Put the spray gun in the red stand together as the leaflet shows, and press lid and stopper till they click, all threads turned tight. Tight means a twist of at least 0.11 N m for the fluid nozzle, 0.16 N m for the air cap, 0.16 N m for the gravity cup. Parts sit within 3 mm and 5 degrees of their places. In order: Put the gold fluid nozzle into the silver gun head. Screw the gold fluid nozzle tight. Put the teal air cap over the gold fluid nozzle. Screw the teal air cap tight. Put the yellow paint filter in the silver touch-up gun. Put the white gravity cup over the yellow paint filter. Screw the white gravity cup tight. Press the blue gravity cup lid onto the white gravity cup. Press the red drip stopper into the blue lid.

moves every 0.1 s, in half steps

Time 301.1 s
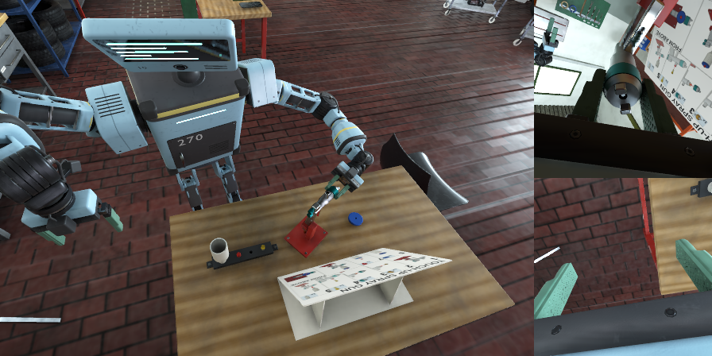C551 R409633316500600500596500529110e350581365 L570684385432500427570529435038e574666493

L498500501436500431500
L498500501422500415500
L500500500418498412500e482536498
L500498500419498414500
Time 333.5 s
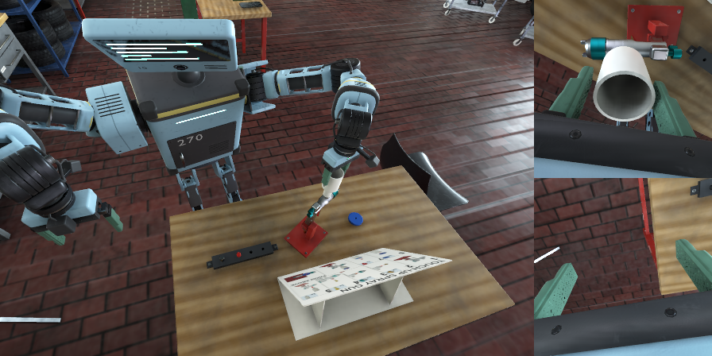C551 R409632316500600500596500529110e350581365 L564653378500600500418500443064e575608454

L500500500500380500500
L499500498500380500500e496486501
L499500498500380500500
L500500500500390500500
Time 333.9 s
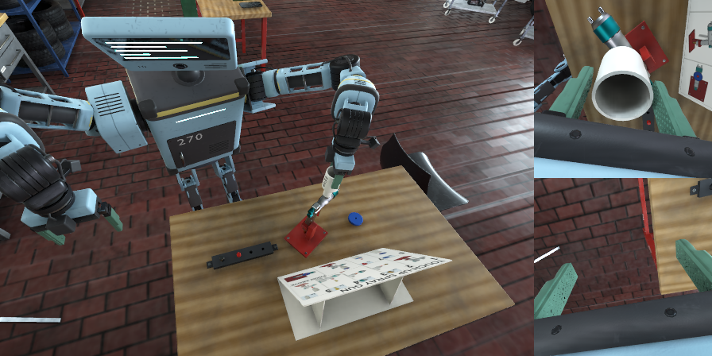C551 R409632316500600500596500529110e350580365 L564653378500600500494500400064e574605454

L501504502501432502500
L500500500500476500500
L500500500500496500500
L500500500
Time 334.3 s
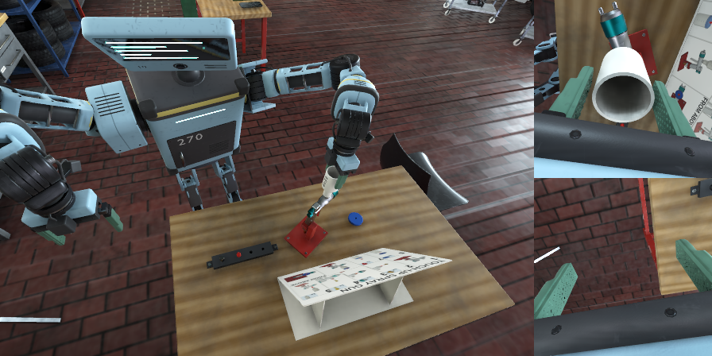C551 R409633316500600500596500529110e350580365 L564654378500600500525500403064e574605454

L500500500500500500460
L500500500500500500460
L500500500500502500460
L500500500500502500490
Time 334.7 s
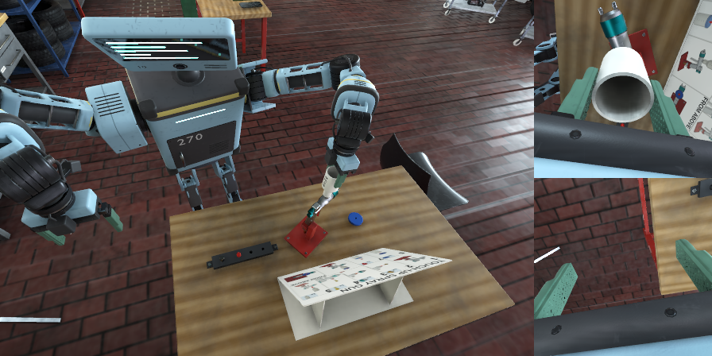C551 R409633316500600500596500529110e350580365 L564654378500600500524500403054e574605454

L500500500500508500490
L500500500500548500490e497498499
L500500500500594500500
L500500500500614500500
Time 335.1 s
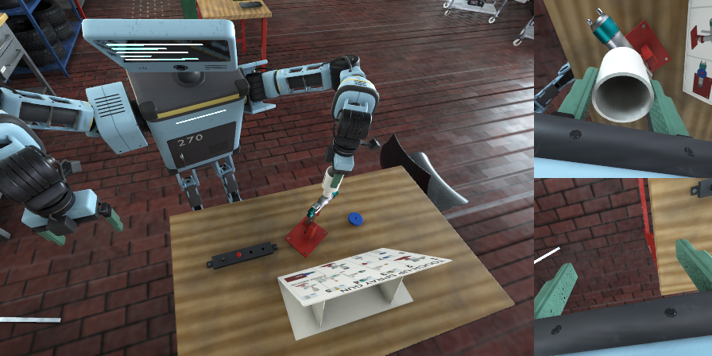C551 R409633316500600500596500529110e350581365 L564654378500600500478500402054e574606454

L500500500500620500500
L500500500499620498500e503506501
L501500502499618498500
L501500502499618498500
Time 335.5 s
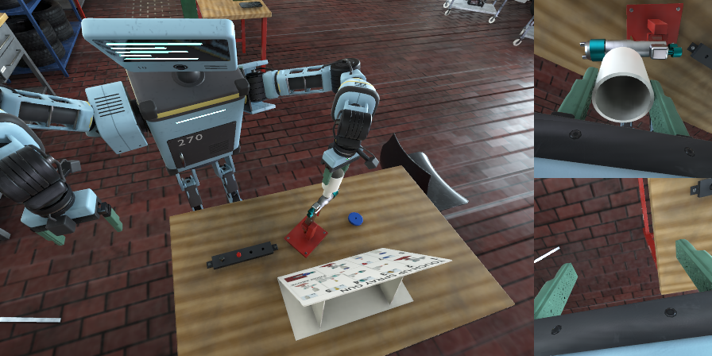C551 R409632316500600500596500529110e350581365 L564654378500600501410500456054e575608454

L501500502499620498500
L501500502499620498500
L503500501497620499500e503506501
L503500501497618499500
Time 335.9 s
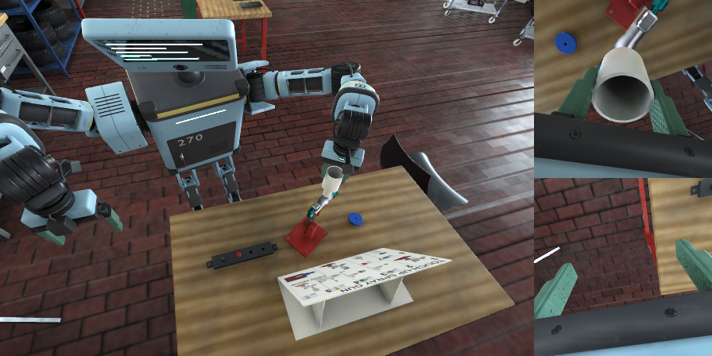C551 R409633316500600500596500529110e350581365 L564654378499600501406499533054e576611453

L503500501497618499500
L503498501497618499500
L502498499497618499500e503508501
L502498499497618499500
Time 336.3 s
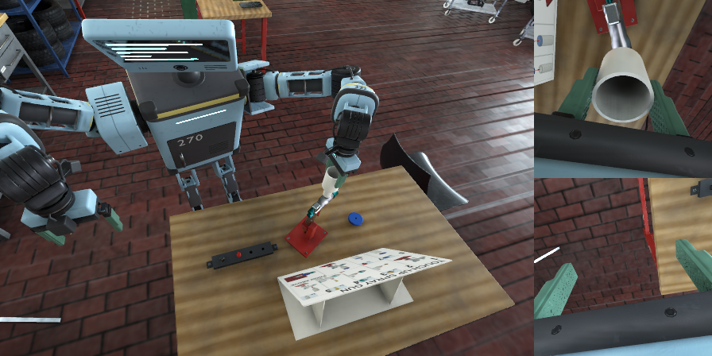C551 R409633316500600500596500529110e350581365 L563654378500600501477499597054e576613452

L502498499497618499500e501502504
L502498499498618501500
L502498499498620501500
L502498499498620501500
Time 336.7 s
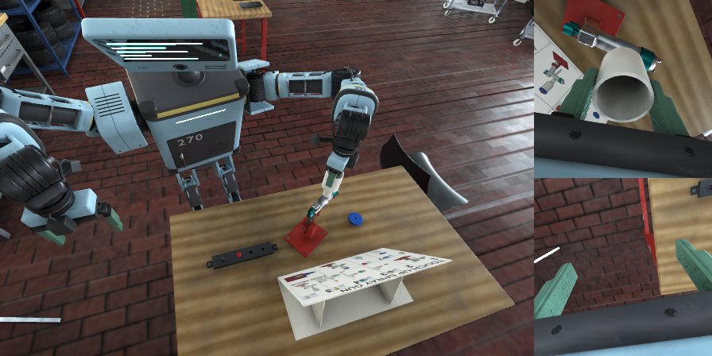C551 R409633316500600500596500529110e350581365 L564654378500600501562499579054e576614452

L502498499498618501500e503508501
L502498499498618501500
L502498499498610501500
L502498499498570501500e501502504
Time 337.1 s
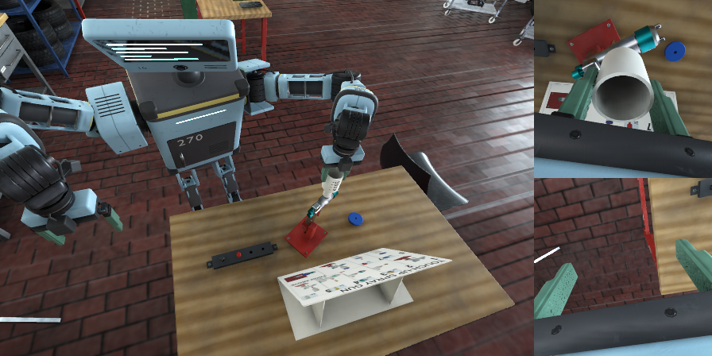C551 R409632316500600500596500529110e350581365 L564654378501600501600499509054e577616452

hold
hold
hold
L502498499498500501510
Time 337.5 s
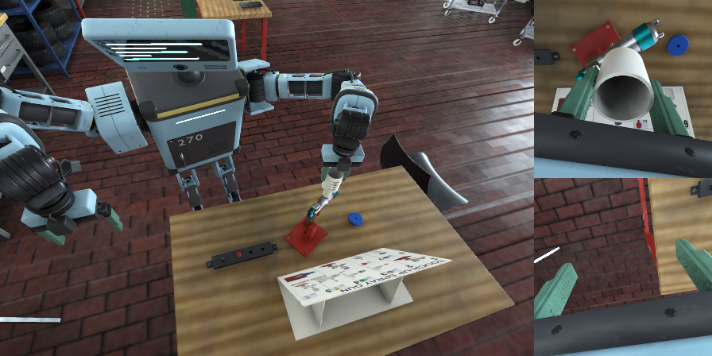C551 R409633316500600500596500529110e350581365 L564654378501600501600499504054e577616452

hold
hold
hold
L497502499501472502500
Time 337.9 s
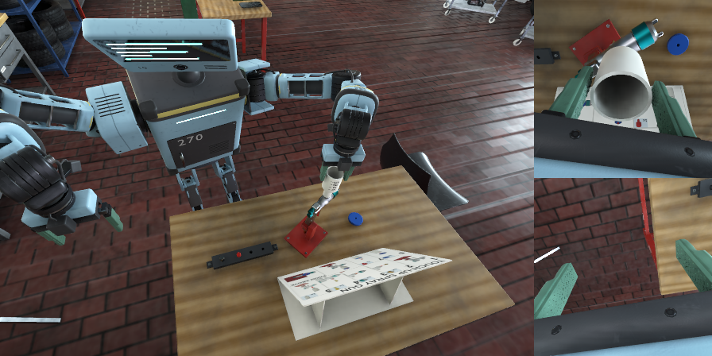C551 R409633316500600500596500529110e350581365 L564654378500600500600500507064e577616452

L497500499501426502500
L500500500500392500500e499492503
L500500500500382500500
L500500500498382501500
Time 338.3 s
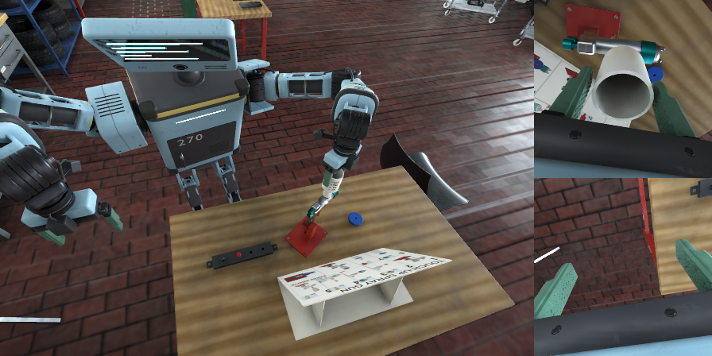C551 R409632316500600500596500529110e350581365 L564654378500600500566500575064e577615452

L500500500501382502500e499492503
L501500502501382502500
L500500500500382500500
L500500500500380500500e498486505
